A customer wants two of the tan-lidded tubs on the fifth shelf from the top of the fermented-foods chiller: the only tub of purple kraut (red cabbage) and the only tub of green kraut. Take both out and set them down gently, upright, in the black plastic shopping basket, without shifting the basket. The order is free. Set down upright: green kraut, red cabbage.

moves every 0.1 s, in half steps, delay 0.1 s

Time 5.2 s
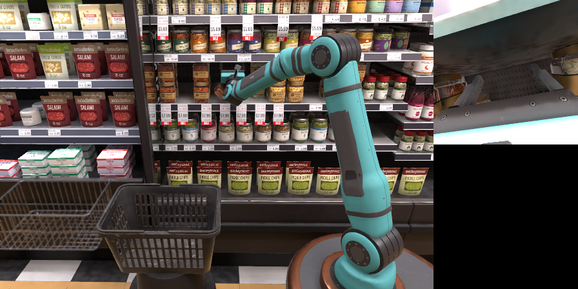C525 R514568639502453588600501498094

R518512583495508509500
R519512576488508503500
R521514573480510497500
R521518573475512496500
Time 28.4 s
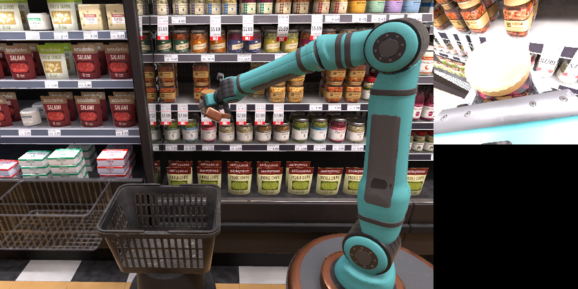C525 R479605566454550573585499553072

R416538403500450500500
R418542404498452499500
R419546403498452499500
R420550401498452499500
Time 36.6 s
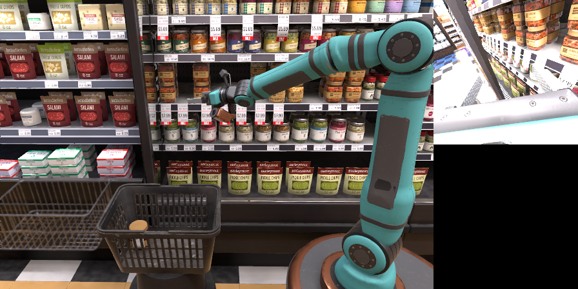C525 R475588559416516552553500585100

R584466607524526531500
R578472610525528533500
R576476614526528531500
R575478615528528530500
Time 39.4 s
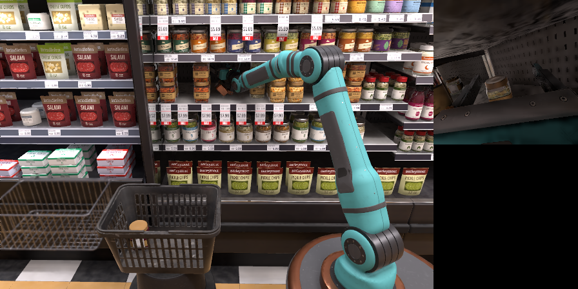C525 R496579670450479584585504552100

R491498521501500498508
R482498545501500496500
R472500562
R467500561499498494500
R464498548499494494500
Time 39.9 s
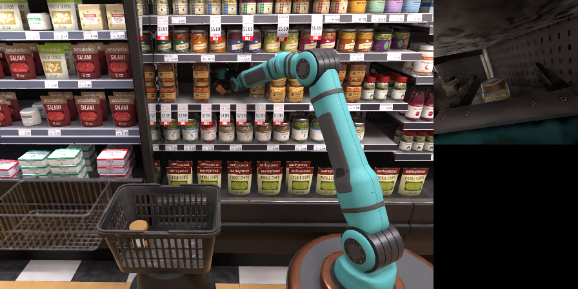C525 R492579678449481584585502552108

R463500537499488494500
R460502525498482496500
R459508516497480495500
R457508509495478493500
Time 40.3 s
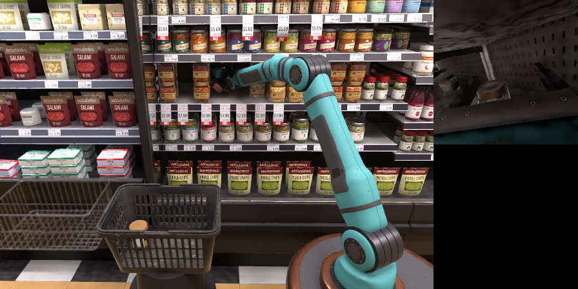C525 R485580684442483580581500558108

R458510505495478491500
R460510502495480491500
R464512500493482489500
R467514500492484491500
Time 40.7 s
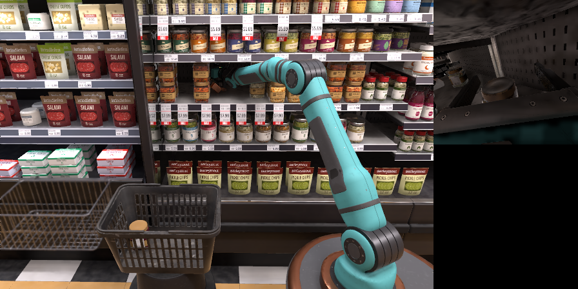C525 R478583686432489572573498568108

R470516499492486491500
R474514500492488494500
R480514499492490494500
R484512500492494497500
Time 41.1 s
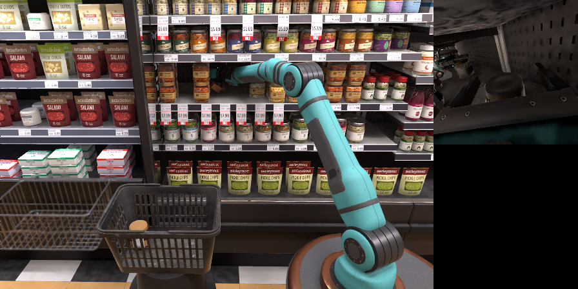C525 R472586686425497566566498575108

R491508498494496498500
R491504498496496499500
R494502498
R496500499497498500500
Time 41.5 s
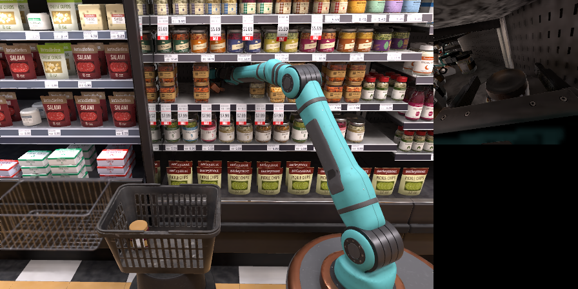C525 R470588686422501563563499578108

hold
hold
R501496498502502501492
hold
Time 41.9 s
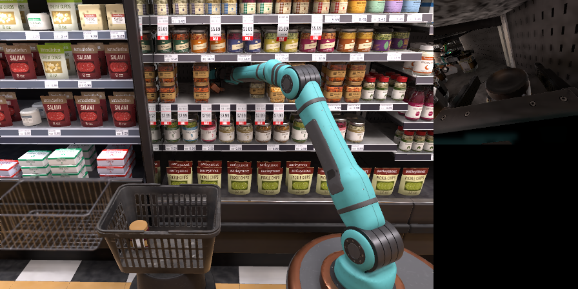C525 R470589686421502562562500579108

R501496498502502501492
R501496498499502502492
hold
R501494498499502502492
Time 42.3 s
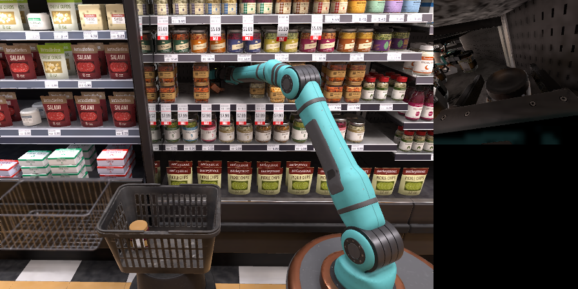C525 R470589686422502562562500578092

hold
R502494497502502501492
hold
R501496498500502500492
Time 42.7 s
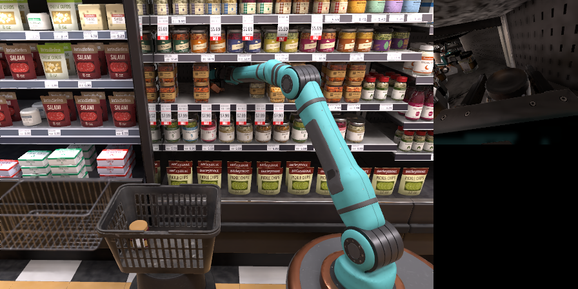C525 R470589686422501562562500578076

hold
R501498498500502500492
hold
hold
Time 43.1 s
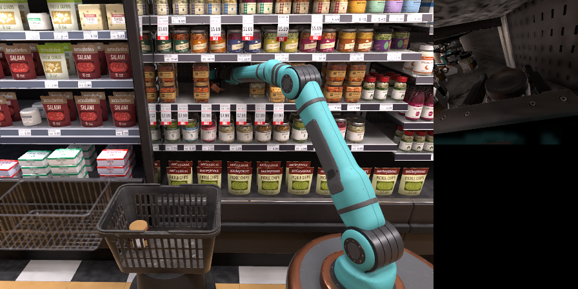C525 R470589686422501562562500578071

R501496498
R501490498500502503500
R501484498503502505500
R501482498
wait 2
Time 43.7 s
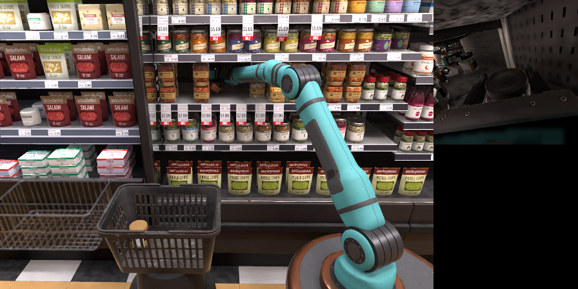C525 R470588686422499562562500578071

hold
hold
R514488498502508501500
R527486498503514502500
R537482499503520505500
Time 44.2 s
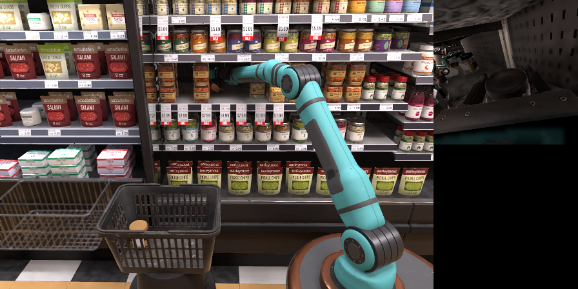C525 R470587686423498564564499577071

R540482498502522507500
R540482501501522508500
R541486499501522508500
R545486495499522507500
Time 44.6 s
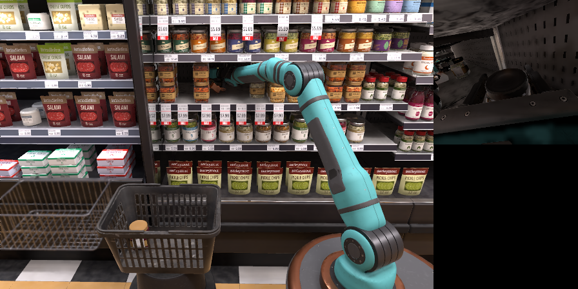C525 R477585687432495573573501568071

R547488486501522506500
R548496474497520500500
R550500463498518496500
R552502447495516493500
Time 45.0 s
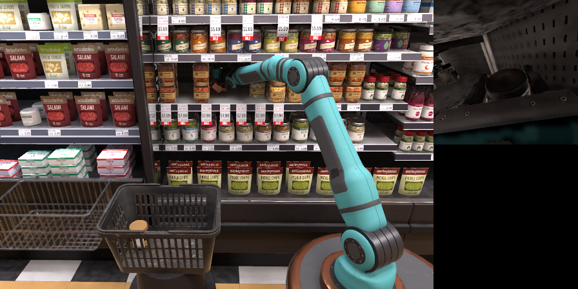C525 R485585684442494581581503558071

R552502437495514493500
R549500429495510493500
R544498425
R538496420
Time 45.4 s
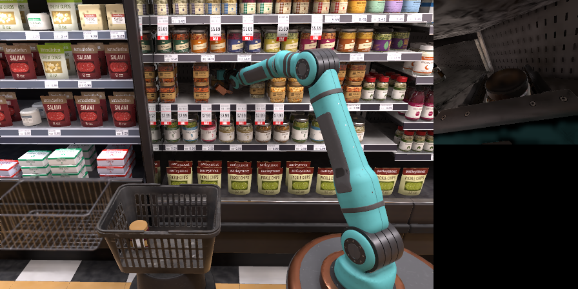C525 R494586673448499585585500552071

R535494418502498501500
R529492416503494502500
R526490416502492504500
R519492415499488504500
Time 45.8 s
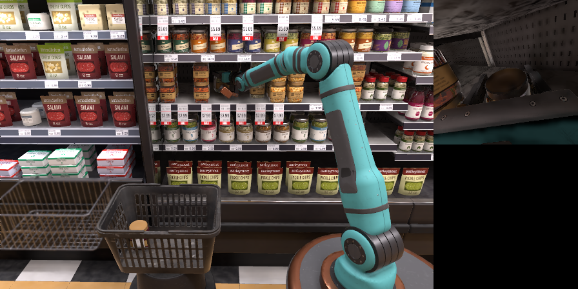C525 R499586659447498585585500553071

R514496414495486503500
R507500414493480502500
R506502415493476502500
R505498420497472500500
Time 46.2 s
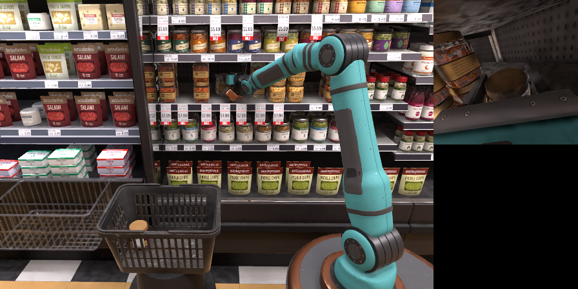C525 R502586644439499580579504561071

R505496423498472499500
R506496431501470496500
R507498437501472496500
R508498451502474494500
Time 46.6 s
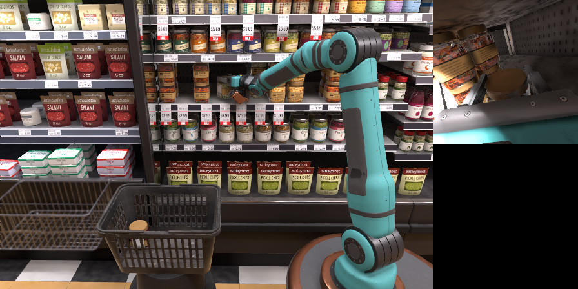C525 R502586631427501568568504573071

R509500463502480494500
R507502478502486494500
R504504488502492497500
R502504494
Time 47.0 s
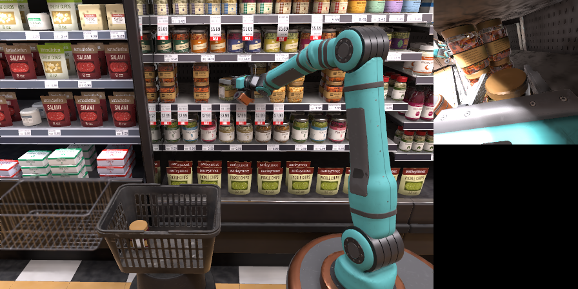C525 R504588625420503559560501580071

R501500498500498500539
R501498498500500500500
hold
hold
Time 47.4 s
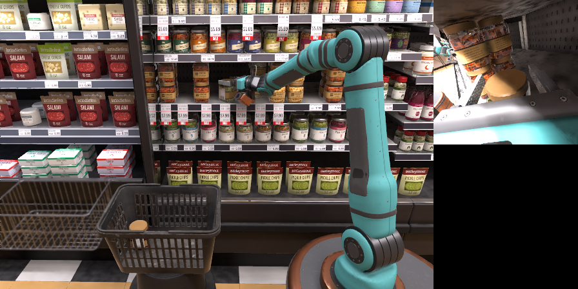C525 R504588625419503559559500581109

hold
hold
R505506497494504495500
R508516496487506490500
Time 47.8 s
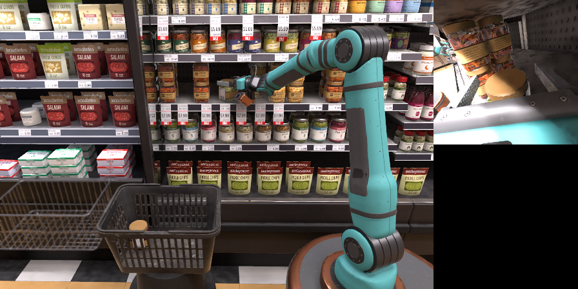C525 R504589625419504559559500581110

R511526493482510484500
R511532493481512482500
R509534492479512481500
R509536492478514480500
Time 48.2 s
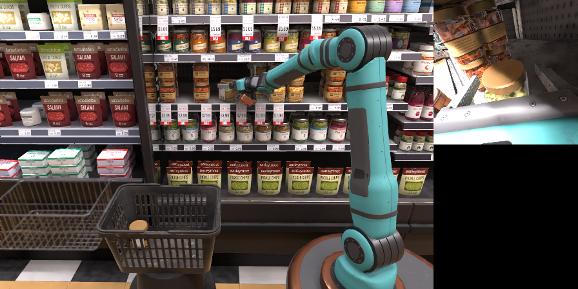C525 R505594624424519563564503577110

R510534490479514478500
R510532490480516477500
R509528492482516478500
R505522497483514479500
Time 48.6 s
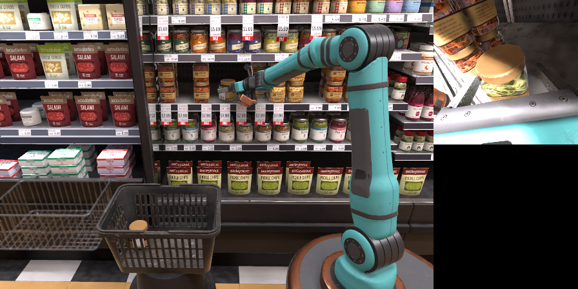C525 R507601623434536566571503570110

R500516500487512484500
R499510504490510487500
R499506504493508492500
R500504503497506495500
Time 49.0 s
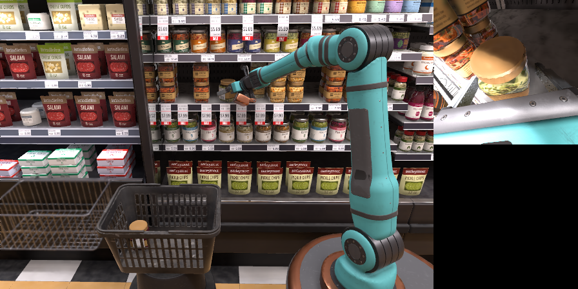C525 R506604624442546567576501565110

R499502502
R499500502500502497500
R499500502498502499500
R499498502497502498500
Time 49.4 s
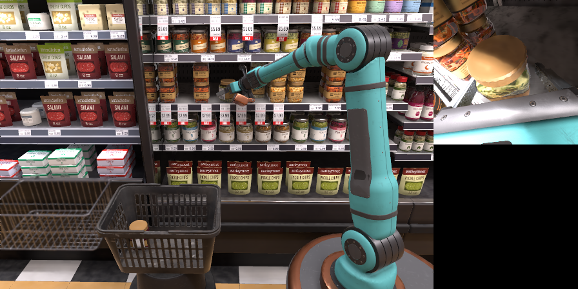C525 R506604624444548568577500564110

R500498500
R499498502500502497500
R500500500500502497500
R499500502
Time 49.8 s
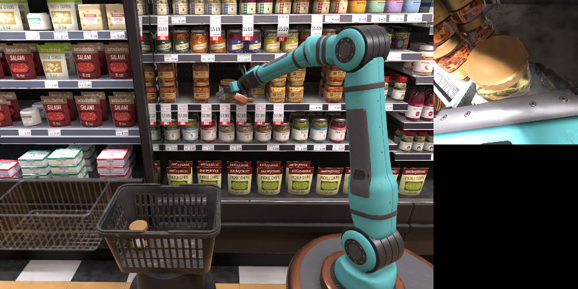C525 R505605625445549568578500563110

hold
hold
hold
R501496498500500500492
hold
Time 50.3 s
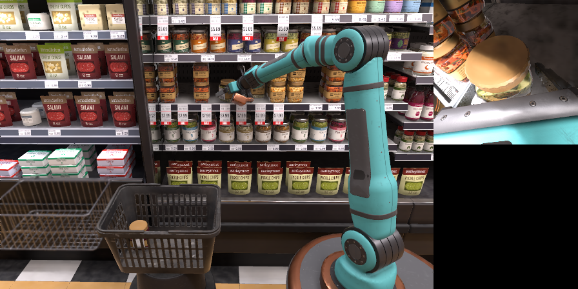C525 R505605625446550568578500562110

R501496498500500500492
hold
R504496498500500500492
hold
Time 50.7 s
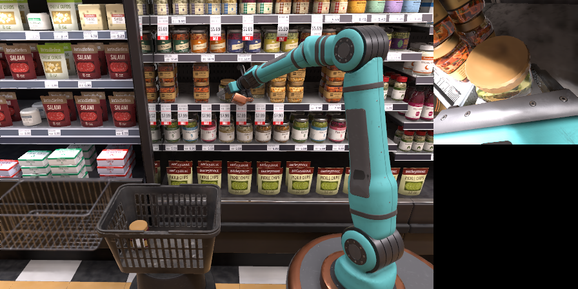C525 R505605625446550568578500562086

R502496497500500500492
R501498498
R501498498500500500492
hold
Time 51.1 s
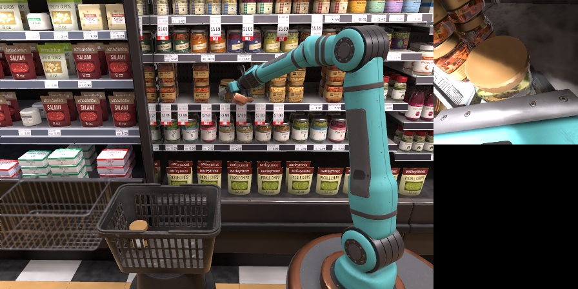C525 R505605625446550568578500562075

R501498498500500500492
hold
R500494500502500501492
R499488502503500502500
R500484503505502504500
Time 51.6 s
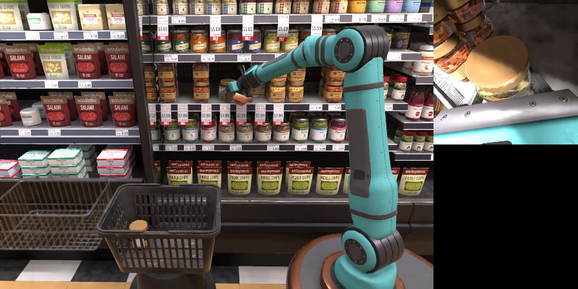C525 R505605625446550568578500563072

hold
R501488498
hold
hold
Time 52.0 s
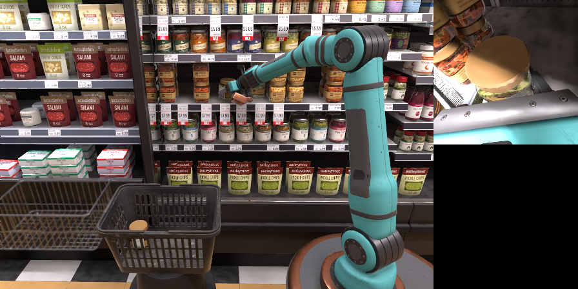C525 R505604626446548569579500562072

hold
R507492495501502506500
R507490491499504507500
R511490486498506512500
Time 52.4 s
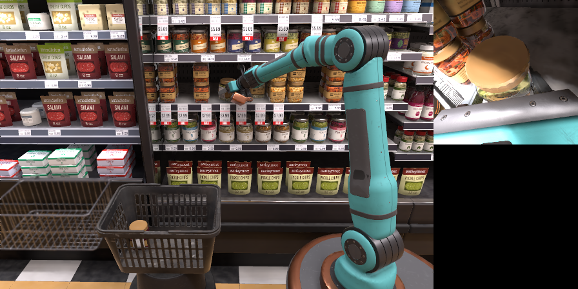C525 R505604625445547569579502561072

R509490482498508512500
R509488479498508512500
R510488475498508509500
R509488469499508507500
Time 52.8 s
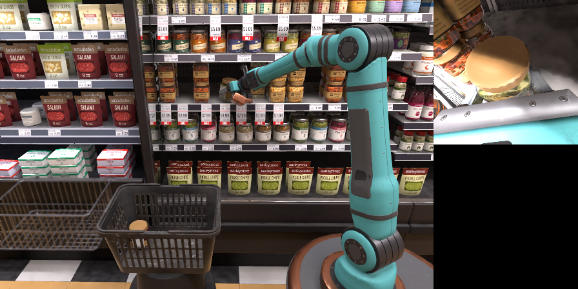C525 R506603622446545571582508557072

R511488463501508506500
R511486457
R512484453504502498500
R511476437508494493500
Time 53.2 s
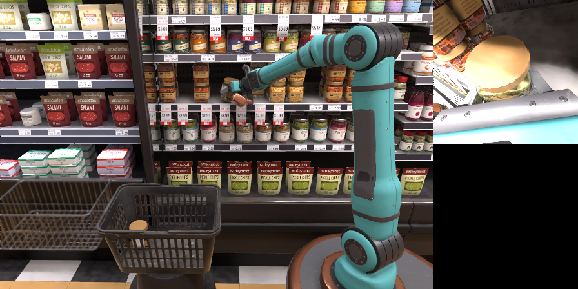C525 R508601616448543573583509554072

R512472417510488487500
R512476392507480488500
R511488373503476487500
R505506361497470490500
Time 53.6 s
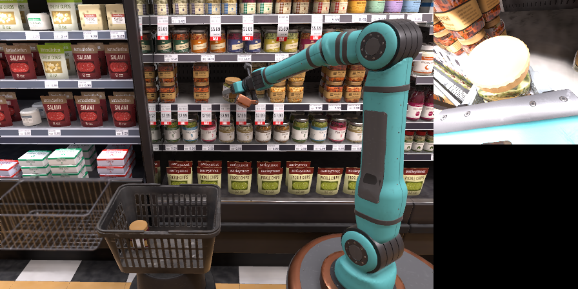C525 R510598599444544570578501562072

R496516357493466492500
R481524357492462494500
R465528360494458495500
R446532368495456496500
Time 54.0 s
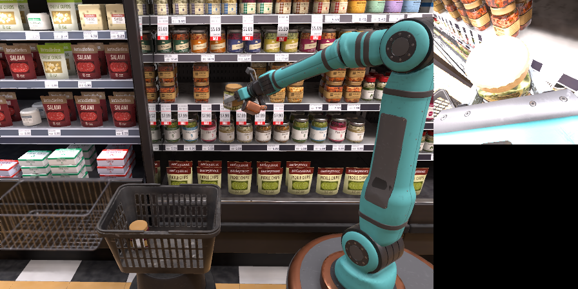C525 R507602574432549555563499578072

R433534375497458498500
R417534386498458499500
R408536394500460500500
R400538401500460500500
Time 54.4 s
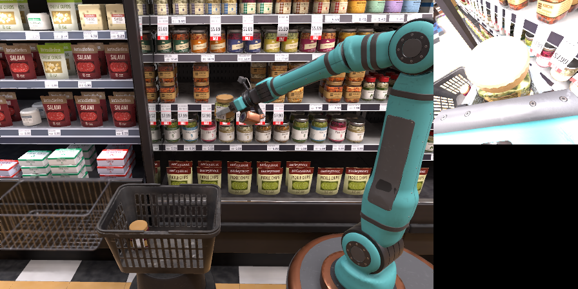C525 R494608554422550537542499591072

R396538405499460502500
R395540407500460500500
R396542410499462502500
R397546408500462500500
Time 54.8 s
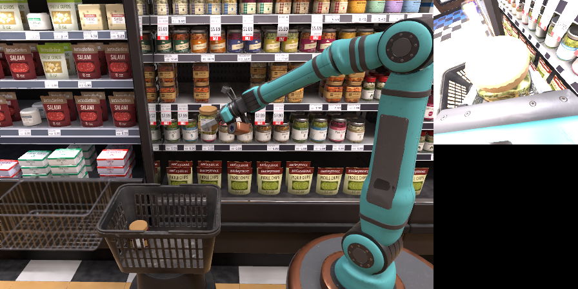C525 R476616538415550518520499598072

R401548409499462502500
R404552409500462500500
R408556410499464502500
R412562408500464500500
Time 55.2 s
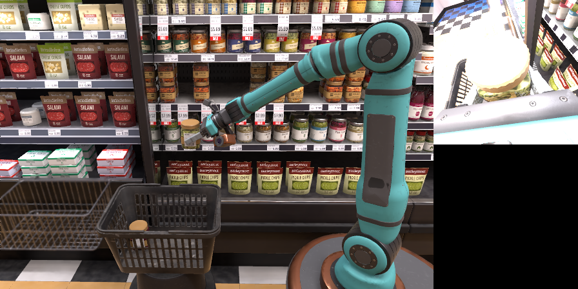C525 R459626522414551499498499600072

R415566407500466500500
R421572407500466500500
R426576406499468502500
R434580409499472502500
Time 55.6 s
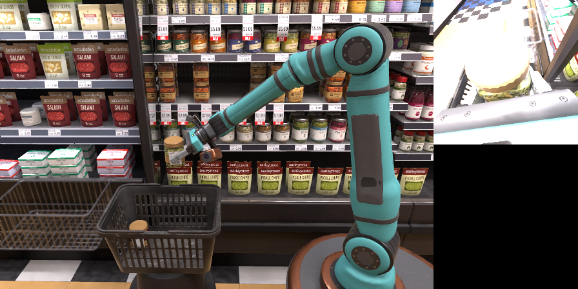C525 R444639506416551482478499598072

R440582412499474502500
R448578421499480502500
R461568433499484502500
R477542459
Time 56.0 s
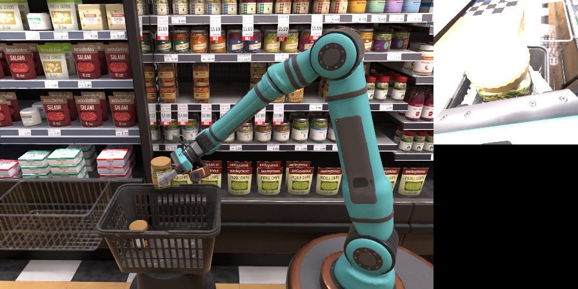C525 R435653492419550471466499594072

R491518480500494500500
hold
hold
hold
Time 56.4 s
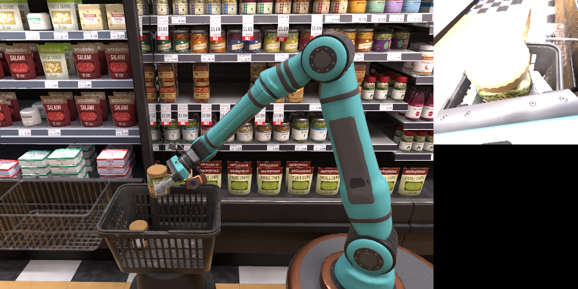C525 R433656490419550468463499593072

R489520479500498500500
R479546458500494500500
R470578438500490500500
R470594435500486500500
